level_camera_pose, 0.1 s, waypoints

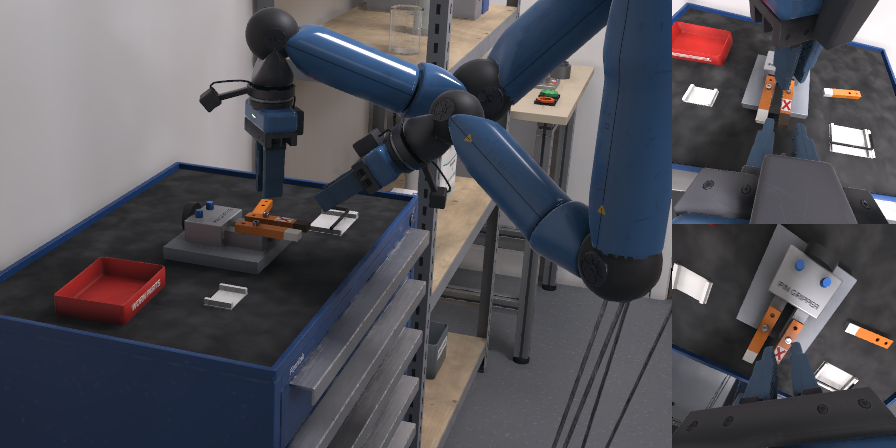R -79 531 1546, -1 100 0, -38 0 93, 21. L 11 533 1518, -75 62 24, 30 0 95, 26. Base. Camera 639, 1 35 93, 100 -4 0
R480633636499600500462500593021 L503633629425562524530500595026 B500500500

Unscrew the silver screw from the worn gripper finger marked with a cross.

R481632637499600500462500593021 L503633629425562524531500595026 B518510498
